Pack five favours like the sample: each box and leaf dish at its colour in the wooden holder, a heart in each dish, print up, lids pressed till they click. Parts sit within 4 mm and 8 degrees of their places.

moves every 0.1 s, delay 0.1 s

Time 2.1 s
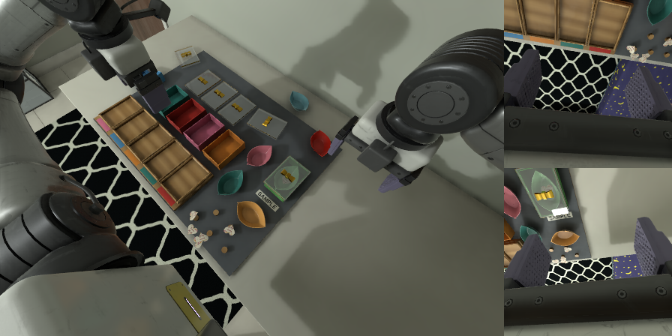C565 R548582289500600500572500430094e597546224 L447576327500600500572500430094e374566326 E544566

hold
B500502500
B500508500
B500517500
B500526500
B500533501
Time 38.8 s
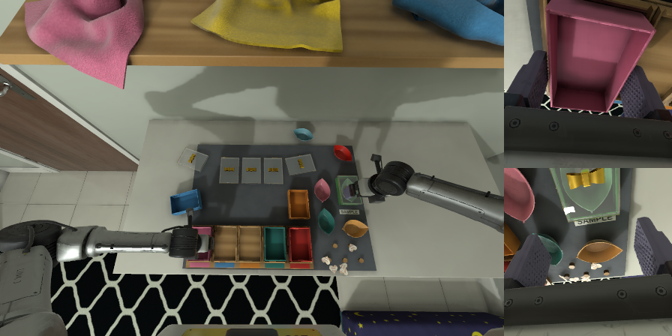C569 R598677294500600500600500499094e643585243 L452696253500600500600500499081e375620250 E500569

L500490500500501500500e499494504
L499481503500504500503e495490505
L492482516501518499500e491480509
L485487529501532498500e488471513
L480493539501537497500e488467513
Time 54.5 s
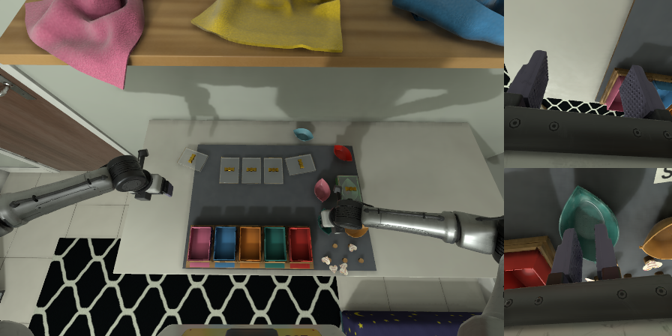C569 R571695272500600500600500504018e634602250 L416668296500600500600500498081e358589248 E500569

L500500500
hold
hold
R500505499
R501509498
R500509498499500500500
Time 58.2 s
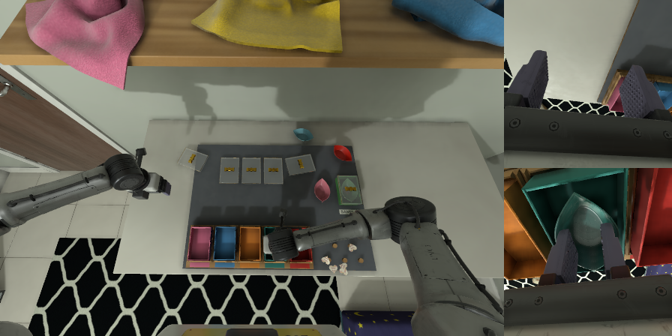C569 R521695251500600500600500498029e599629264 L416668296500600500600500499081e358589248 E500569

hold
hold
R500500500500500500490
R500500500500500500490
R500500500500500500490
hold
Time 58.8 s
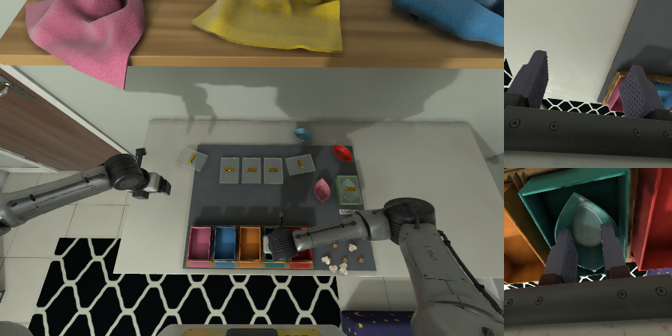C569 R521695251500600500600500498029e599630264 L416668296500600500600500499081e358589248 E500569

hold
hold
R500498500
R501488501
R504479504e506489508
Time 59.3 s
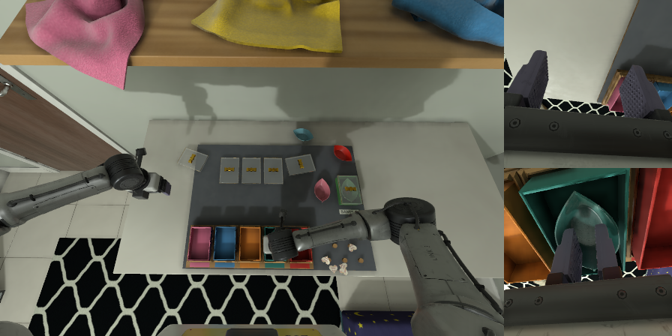C569 R521693251500600500600500498019e600629265 L416668296500600500600500499081e359589248 E500569

R516481516500501500500e517481508
R528487529500502500500e529474503
R535493536500502500500e533472498
R537497537500502500500e531472496
R536501537500502500500
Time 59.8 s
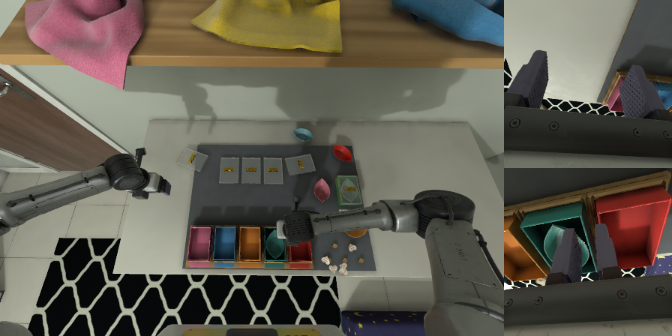C569 R533687264500600500600500496019e610619266 L416668296500600500600500499081e358589248 E500569

R536501537500502500500
R536503537500502500500
R536504537500502500500
R536505537500502500500
R536507536500502500500
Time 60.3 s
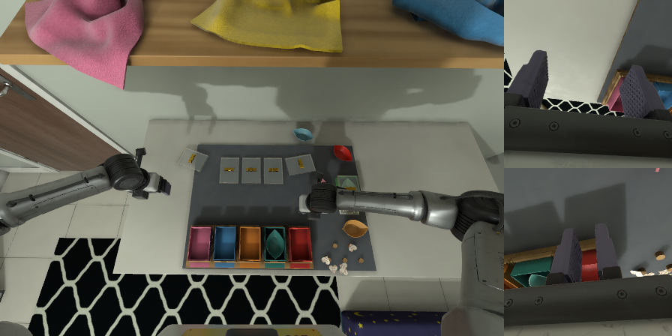C569 R555688286500600499600500491019e624605262 L416668296500600500600500499081e358589248 E500569

R535509536e507489499
R533510534501502500500e504491501
R527512527
R519512518500502499500
R509508509
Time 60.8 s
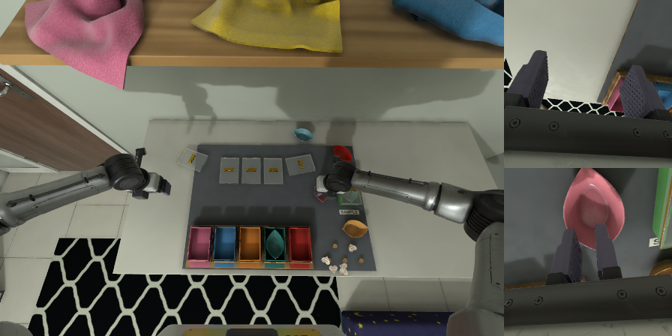C569 R571694301500600500599500488019e626602261 L416668296500600500600500499081e358589248 E500569

hold
hold
hold
R500505499
R500510499
R500510500
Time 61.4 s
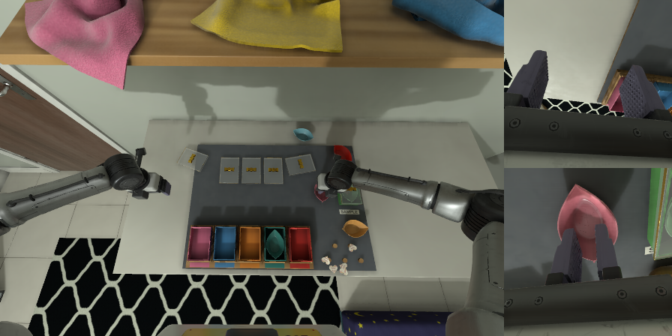C569 R572696303500600500599500488019e625603262 L416668296500600500600500499081e358589248 E500569

R500506500500500500512
R500503500
R500502500
R500502500
hold
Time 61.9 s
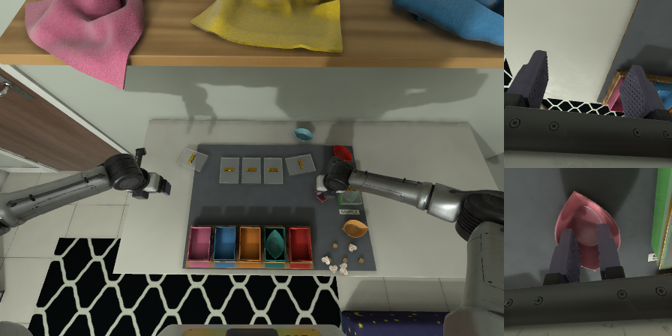C569 R572699303500600500599500488027e624605262 L416668296500600500600500499081e358589248 E500569

hold
R499499499
R494492497
R487484494501499500500
R472481489
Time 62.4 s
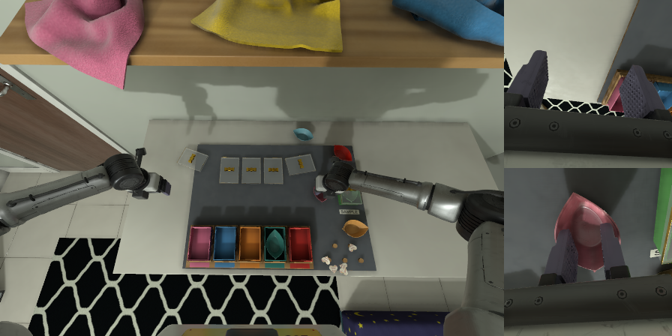C569 R569696301500600500599500488028e625604262 L416668296500600500600500499081e358589248 E500569

R459481483500499500500e490501511
R451484480e484504515
R449486479500498500500e479509516
R449488478e475513516
R449490478499499500500e471514517
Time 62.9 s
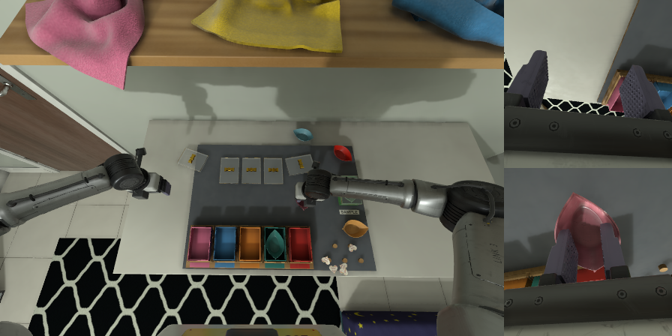C569 R546688292500600501600500490028e618606268 L416668296500600500600500499081e358589248 E500569

R449491478499499501500e467515517
R449492478e464516516
R449493478500499500500e460517515
R448494478500498500500e456517514
R448494478e454516512
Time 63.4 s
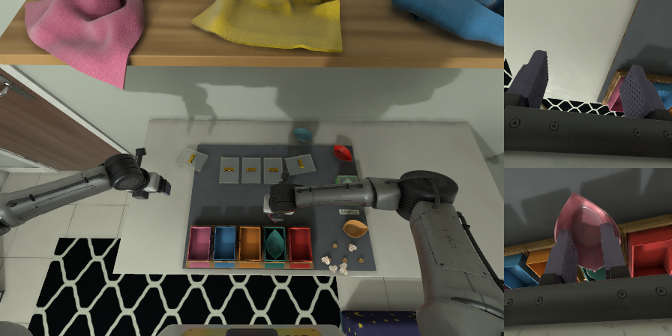C569 R515683279500600500600500493028e595616278 L416668296500600500600500499081e358589248 E500569

R449495478500499500500e452516509
R449496478500499500500e450515506
R448497477e448514503
R448498478500499500500e447513500
R449499478e447512497
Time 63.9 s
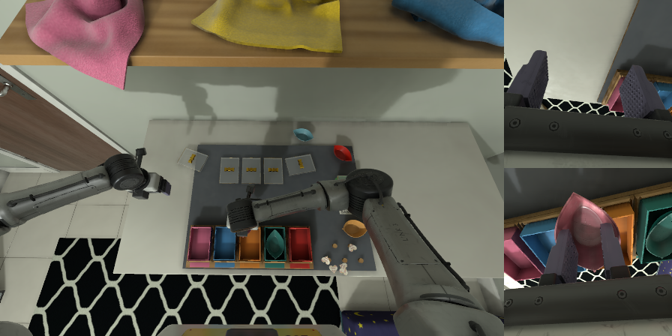C569 R487681267500600500600500495028e567625281 L416668296500600500600500499081e359589248 E500569

R449500478500498500500e447510494
R449501478e447509490
R448504478500499501500e448508486
R451507479500499501500e451506484
R461510483500498500500
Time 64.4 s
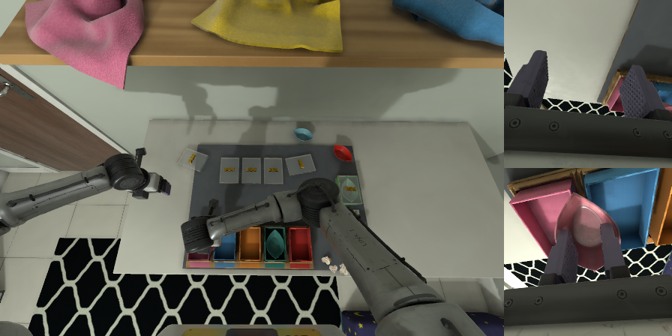C569 R459683255500600500600500497028e538629275 L416668296500600500600500499081e359589248 E500569

R474512488
R487509494
hold
hold
hold
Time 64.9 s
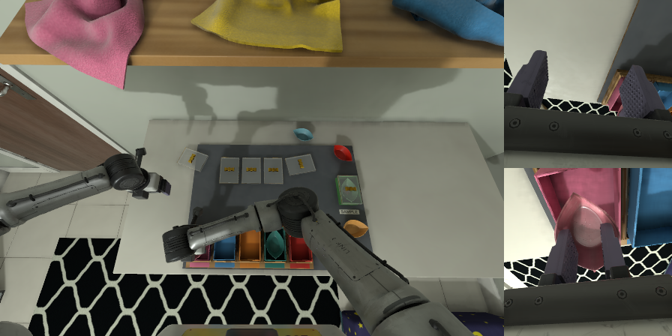C569 R451686252500600500600500498029e530630271 L416668296500600500600500499081e358589248 E500569

hold
R500510501500500501500
R500520502
R501520501499500501500
R500514500
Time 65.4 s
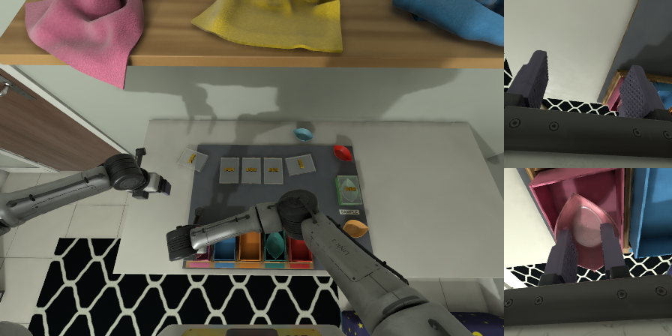C569 R452691252500600500600500498029e531632270 L416668296500600500600500499081e358589248 E500569

R500510500
R500506500500500500490
R500502500500500500490
R500500501501500500490
hold
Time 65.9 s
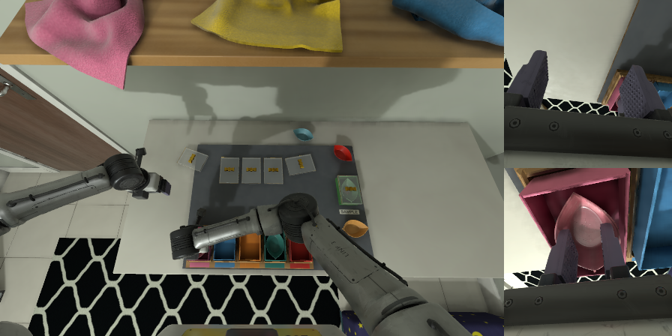C569 R452695252499600499600501498029e531634268 L416668296500600500600500499081e358589248 E500569

R500500500
hold
R500498500500501500503
R501488500499502500500e501495506
R506478501499504500497
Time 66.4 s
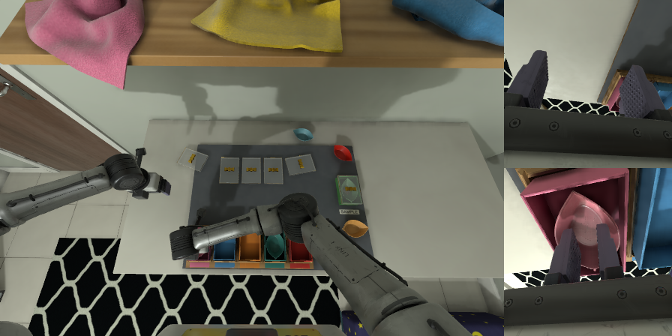C569 R452694252499600500600501497022e531634268 L416668296500600500600500499081e358589248 E500569

R523479503500511500500
R543487504500517499500
R554493504500519499500e552506507
R555496505500518500500e555504504
R554498506500516500500e555502501
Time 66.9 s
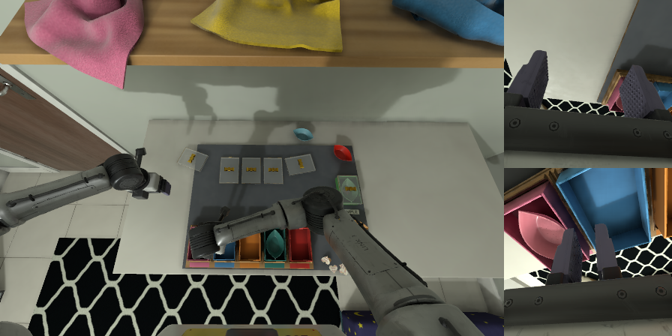C569 R470686254499600500596501472019e547634273 L416668296500600500600500499081e358589248 E500569

R554499505500515499500e555501497
R554500505500515499500e555499494
R554500505500514500500e556497491
R554501505500514500500e556494489
R553501505499514499500e554491486
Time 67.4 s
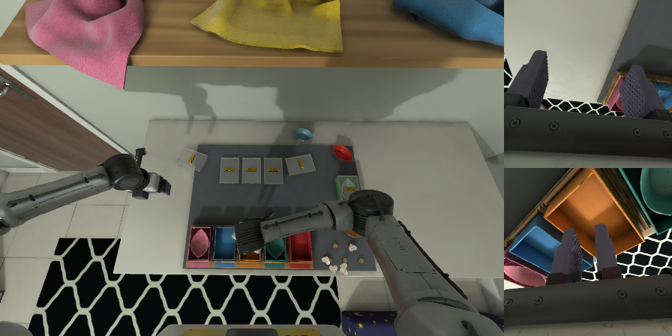C569 R500685257499600500584501446019e578634271 L416668296500600500600500499081e358589248 E500569

R553501505499514499500e554488483
R553502505500514500500e553485480
R554502505500514500500e552483478
R554502505500514500500e549480476
R553503505500514499500e547478474
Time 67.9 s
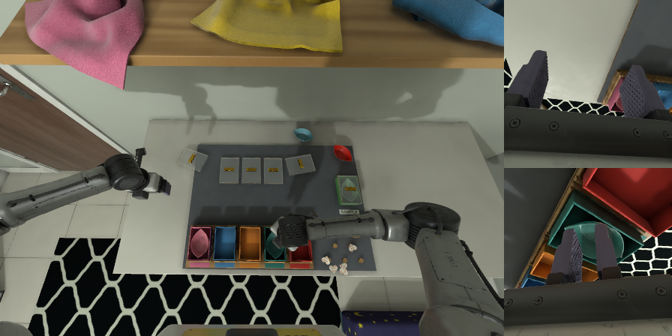C569 R529686259499600500567500426019e607626261 L416668296500600500600500499081e358589248 E500569

R553503505500514499500e543475473
R553504505500514500500e540473471
R553504505500514500500e537472471
R554505505500514500500e533472471
R553505505500514500500e528472472
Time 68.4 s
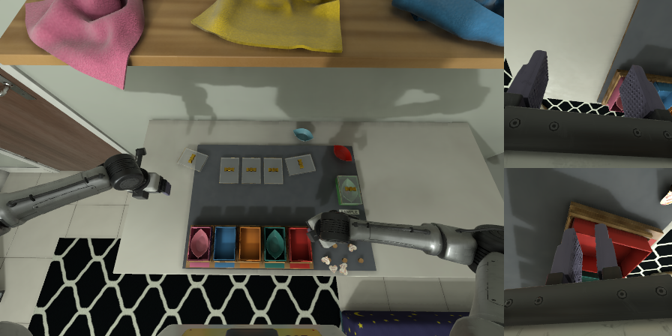C569 R559688262499600500545500411019e631613245 L416668296500600500600500499081e358589248 E500569

R553505505500514499500e524472474
R553506506500515499500
R552508505500516500500
R550509504500517500500
R541511504501516500500
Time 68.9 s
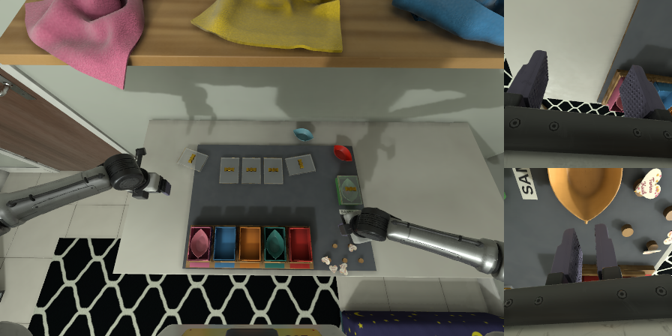C569 R588692264500600500517500401019e643598231 L416668296500600500600500499081e358589248 E500569

R529511503501514500500
R515507502500509500500
R504502501
hold
hold
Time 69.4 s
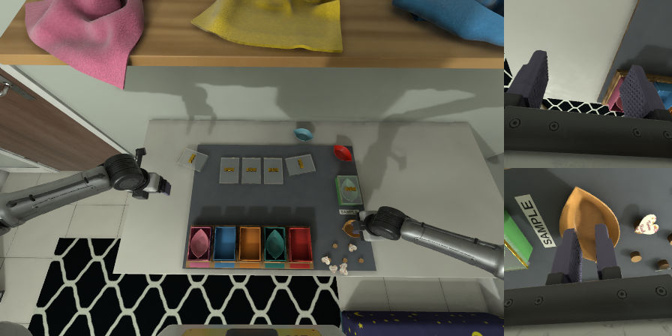C569 R598695266499600500500500400019e646595226 L416668296500600500600500499081e358589248 E500569

hold
hold
R499505499500498500500
R499510499500496500500
R499509499
R499506500500499500513
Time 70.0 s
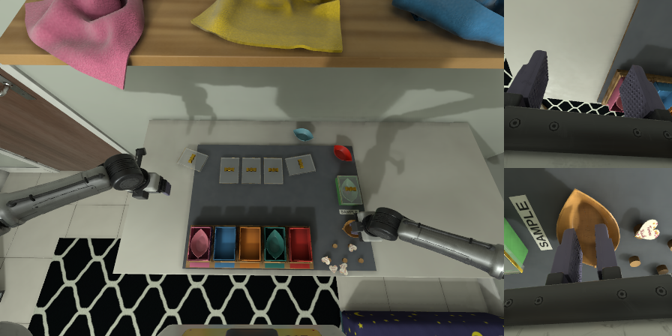C569 R598698265500600500504500400019e645596227 L416668296500600500600500499081e358589248 E500569

R500503500
R500502500
hold
R500501500
hold
R499499500
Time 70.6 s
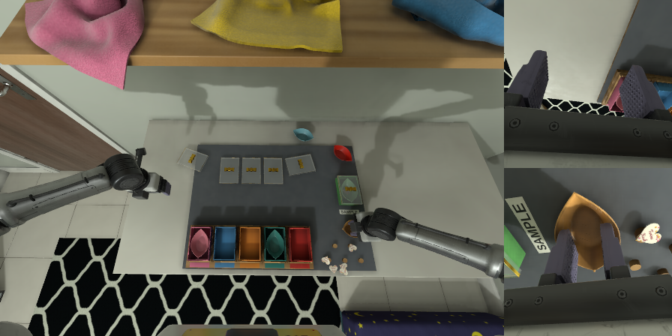C569 R598699265499600500504500400029e645597227 L416668296500600500600500499081e358589248 E500569

R495492499500495499500
R488483499500490499500
R473479497500484500500e499497507
R459479494500479500500e495505513
R450482493500478500500e491513518
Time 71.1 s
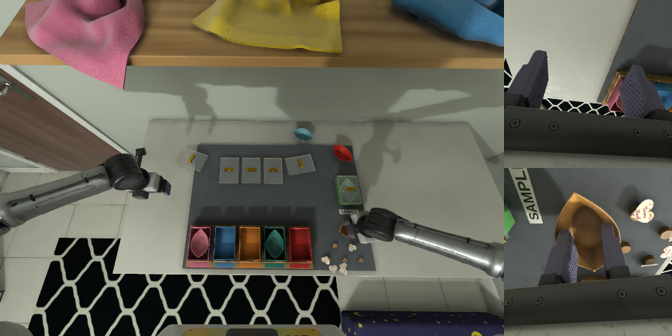C569 R589692264500600500522500403029e645596228 L416668296500600500600500499081e358589248 E500569

R447485492500479500500
R447487493500479500500
R447488493500480500500
R447490492500480500500e473526531
R446492492499480500500e467527534
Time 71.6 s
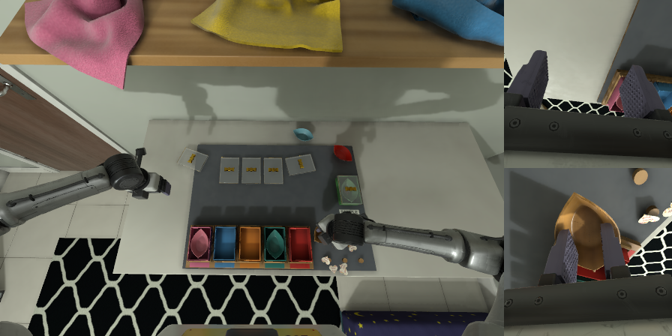C569 R561684260500600501559500419029e636607240 L416668296500600500600500499081e358589248 E500569

R446493493499480500500e462528534
R446494492500480500500e458527533
R446496492500480501500e453525532
R446497492500480501500e449522530
R446498492500479500500e445520528
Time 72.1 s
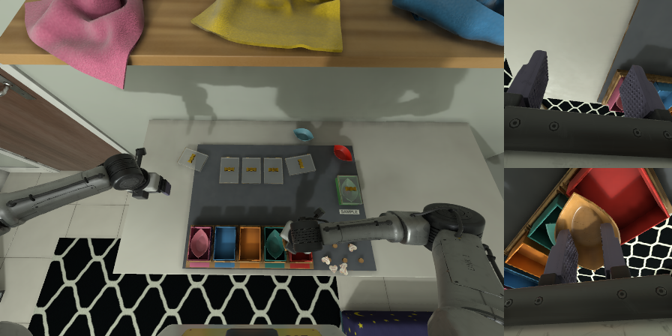C569 R531681256500600500585500447029e615621259 L416668296500600500600500499081e358589248 E500569

R446500492500479500500e443517525
R446504493500478500500e442514522
R449507493500477500500e444510518
R460511494499479500500e455506512
R473513496500483501500e470504507
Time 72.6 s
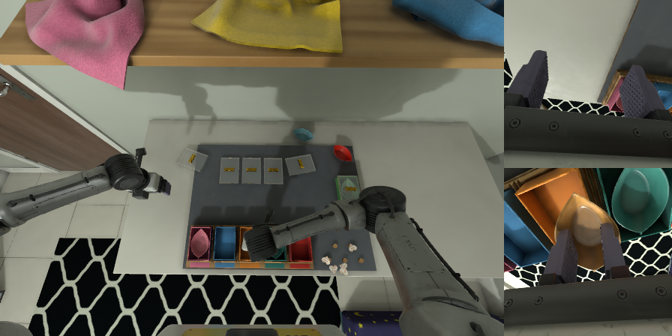C569 R501684252500600500599500490029e579631273 L416668296499600500600501499081e359589248 E500569

R488509498500490501500
R497503499
hold
hold
R501511501
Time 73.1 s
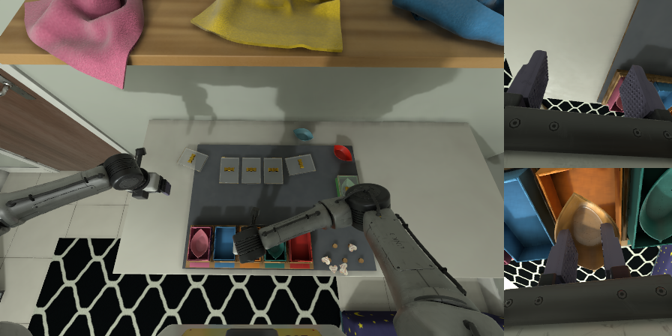C569 R497686251500600500600500499029e576631274 L416668296500600500600500499081e358589248 E500569

R501520501499500501500
R501520500
R500514500
R500509500
R500506500
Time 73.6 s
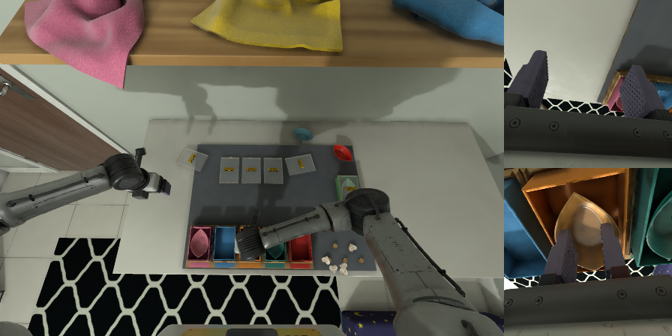C569 R498694252499600499600501499029e576633271 L416668296500600500600500499081e358589248 E500569

R500503500
hold
R500500500500501500490
R500500500500501500490
R500500500500500500490
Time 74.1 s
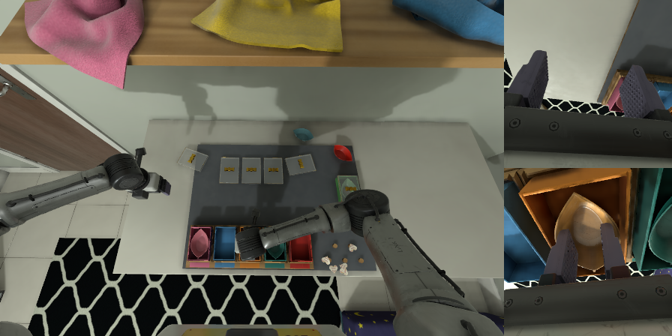C569 R498695252499600499600501498029e576634271 L416668296500600500600500499081e358589248 E500569

hold
hold
hold
R500498500
R501487501500499500500e501493506
R505477505500498500500e505487511
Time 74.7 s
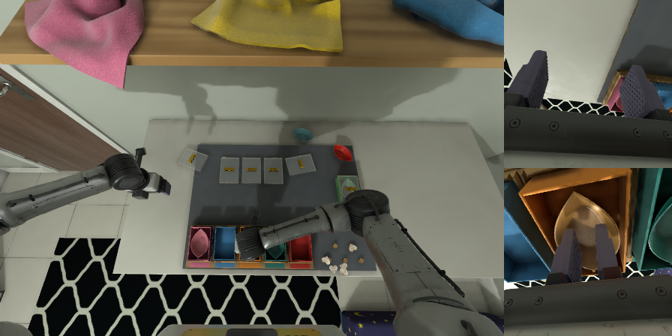C569 R498694251499600499600501498019e577633272 L416668296500600500600500499081e358589248 E500569

R518479518500495500500e519480513
R532487530500491500500e533473512
R540492537500491500500e540470509
R541495538500492500500e540471505
R541497537500492500500e538471502
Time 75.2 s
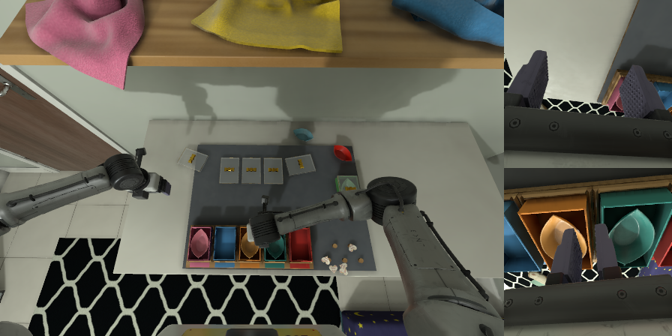C569 R512686265499600499599502511019e593619277 L416668296500600500600500499081e358589248 E500569

R541499537500492499500
R541500538501493499500
R540500538501493500500
R540500537500493500500
R540501537500493500500
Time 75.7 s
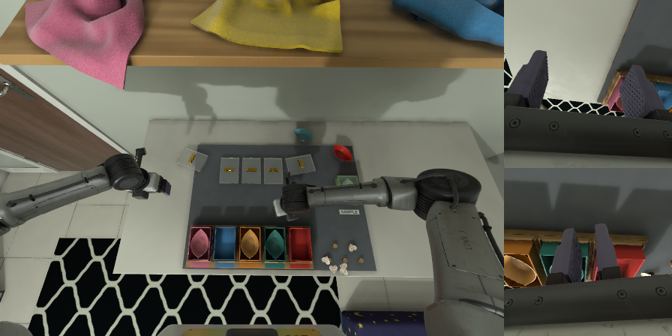C569 R534685285499600499597501525019e610606275 L416668296500600500600500499081e358589248 E500569

R540502538500493500500e518480496
R540502537500493500500
R540502538501494500500
R541502537501494499500
R541503537500493499500
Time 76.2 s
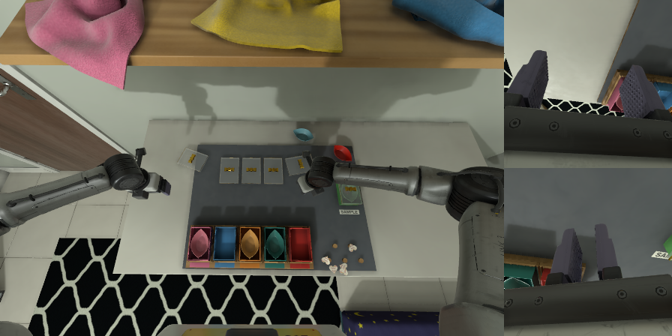C569 R557686306499600500593501537019e619598272 L416668296500600500600500499081e358589248 E500569

R540504537500493500500
R539504538500493500500
R540505537500492500500e497497504
R540505538501492500500e494499506
R540506537501492499500
